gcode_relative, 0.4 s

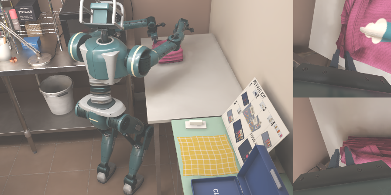R 738 -128 906, 42 41 -81, -63 -51 -58, 18. L 630 6 906, 41 11 -91, -72 -57 -39, 18. Base. Camera -1215 -1012 1973, 68 41 -61, 49 -87 -5

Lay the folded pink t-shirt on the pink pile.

T1 G91 G1 X8.5 Y9.7 Z2.9 A1.9 B-3.3 C-1.0 S21.0
T2 G91 G1 X12.0 Y8.4 Z2.2 A1.5 B-1.1 C0.6 S21.9
